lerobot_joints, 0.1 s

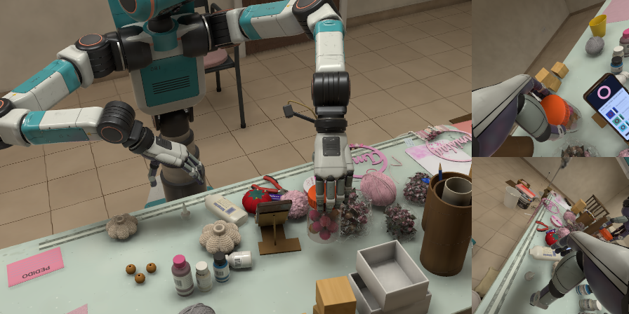R joints 92 53 -80 115 102 -62 -22, 475 -86 128, -2 0 -100, 17 99 0, 93, tips 15 -9 122, 21 102 119, 4 104 123, -13 104 120, -28 100 99. L joints 123 30 -124 65 117 -47 4, 733 177 183, -6 1 -100, -92 40 6, 59, tips 15 -9 123, 22 -83 123, 4 -84 123, -12 -77 119, -28 -77 107. Torso joints 256. Camera 1444 -209 876, -78 22 -59, 33 94 -8
{"right_j1.pos": 92.5, "right_j2.pos": 53.4, "right_j3.pos": -79.7, "right_j4.pos": 115.2, "right_j5.pos": 101.9, "right_j6.pos": -61.6, "right_j7.pos": -21.7, "right_grip.pos": 100, "right_thumb_x.pos": 15.3, "right_thumb_y.pos": -8.9, "right_thumb_z.pos": 122.1, "right_index_x.pos": 20.9, "right_index_y.pos": 102.2, "right_index_z.pos": 119.4, "right_middle_x.pos": 3.5, "right_middle_y.pos": 103.6, "right_middle_z.pos": 123.4, "right_ring_x.pos": -12.9, "right_ring_y.pos": 104.3, "right_ring_z.pos": 119.8, "right_little_x.pos": -28.1, "right_little_y.pos": 100.2, "right_little_z.pos": 98.6, "left_j1.pos": 123.4, "left_j2.pos": 30.1, "left_j3.pos": -124.2, "left_j4.pos": 65.2, "left_j5.pos": 116.5, "left_j6.pos": -46.6, "left_j7.pos": 4.1, "left_grip.pos": 64, "left_thumb_x.pos": 15.4, "left_thumb_y.pos": -9.1, "left_thumb_z.pos": 123.2, "left_index_x.pos": 21.7, "left_index_y.pos": -82.7, "left_index_z.pos": 122.8, "left_middle_x.pos": 4.4, "left_middle_y.pos": -84.3, "left_middle_z.pos": 123.1, "left_ring_x.pos": -12.5, "left_ring_y.pos": -77.3, "left_ring_z.pos": 119.3, "left_little_x.pos": -28.1, "left_little_y.pos": -76.9, "left_little_z.pos": 107.4, "t1.pos": 255.8}

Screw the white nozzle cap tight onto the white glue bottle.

{"right_j1.pos": 89.9, "right_j2.pos": 50.2, "right_j3.pos": -79.3, "right_j4.pos": 109.7, "right_j5.pos": 108.2, "right_j6.pos": -65.5, "right_j7.pos": -38.7, "right_grip.pos": 100, "right_thumb_x.pos": 15.4, "right_thumb_y.pos": -8.7, "right_thumb_z.pos": 122.2, "right_index_x.pos": 20.8, "right_index_y.pos": 102.2, "right_index_z.pos": 119.5, "right_middle_x.pos": 3.6, "right_middle_y.pos": 103.8, "right_middle_z.pos": 123.4, "right_ring_x.pos": -12.9, "right_ring_y.pos": 104.3, "right_ring_z.pos": 119.7, "right_little_x.pos": -27.9, "right_little_y.pos": 101.1, "right_little_z.pos": 99.3, "left_j1.pos": 122.7, "left_j2.pos": 30.0, "left_j3.pos": -124.7, "left_j4.pos": 65.7, "left_j5.pos": 115.5, "left_j6.pos": -45.5, "left_j7.pos": 5.0, "left_grip.pos": 47, "left_thumb_x.pos": 15.4, "left_thumb_y.pos": -42.1, "left_thumb_z.pos": 113.2, "left_index_x.pos": 20.3, "left_index_y.pos": -58.6, "left_index_z.pos": 119.8, "left_middle_x.pos": 4.5, "left_middle_y.pos": -70.3, "left_middle_z.pos": 120.1, "left_ring_x.pos": -12.0, "left_ring_y.pos": -73.9, "left_ring_z.pos": 119.1, "left_little_x.pos": -28.0, "left_little_y.pos": -76.9, "left_little_z.pos": 107.8, "t1.pos": 256.1}
